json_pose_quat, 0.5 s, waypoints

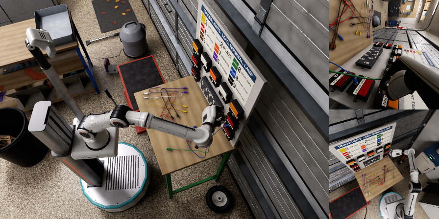R 859 -27 355, 81 26 -53, -31 95 0, 0, tips 19 54 176, 22 81 179, 9 65 89, -15 62 79, -31 60 72. Base. Camera 557 -707 1564, -2 53 -85, 100 -5 -5
{"arm": {"position": [0.859, -0.027, 0.355], "rotation": [0.480, -0.138, 0.863, 0.076], "gripper": 0.000, "thumb": [0.019, 0.054, 0.176], "index": [0.022, 0.081, 0.179], "middle": [0.009, 0.065, 0.089], "ring": [-0.015, 0.062, 0.079], "little": [-0.031, 0.060, 0.072]}, "base": [0.000, 0.000, 0.000]}

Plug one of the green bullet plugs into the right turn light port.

{"arm": {"position": [0.869, -0.026, 0.353], "rotation": [0.485, -0.136, 0.861, 0.075], "thumb": [0.019, 0.073, 0.169], "index": [0.026, 0.058, 0.170], "little": [-0.031, 0.059, 0.071]}}
